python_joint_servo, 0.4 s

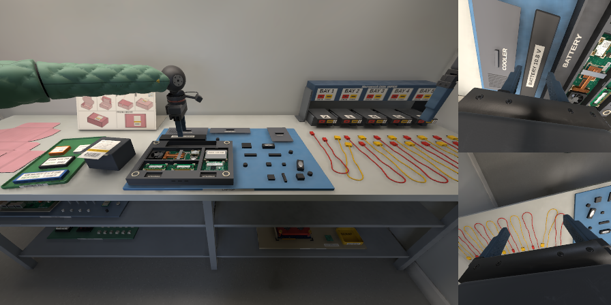R joints 6 110 16 119 -62 98 -147, 525 -511 1104, 0 0 -100, 0 100 0, 110. L joints 111 41 -108 96 -75 84 -38, 821 200 916, -1 0 -100, -100 0 1, 51. Torso joints 478. Head 0 33. Camera 149 -2 1256, 83 0 -56, 0 -100 0
right.servo_j([0.110, 1.922, 0.273, 2.074, -1.076, 1.715, -2.573])
right.gripper.move(0.110)
left.servo_j([1.935, 0.716, -1.889, 1.676, -1.306, 1.469, -0.665])
left.gripper.move(0.051)
torso.move(0.478)
head.move(0.001, 0.584)

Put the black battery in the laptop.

left.servo_j([1.928, 0.715, -1.891, 1.679, -1.315, 1.462, -0.661])
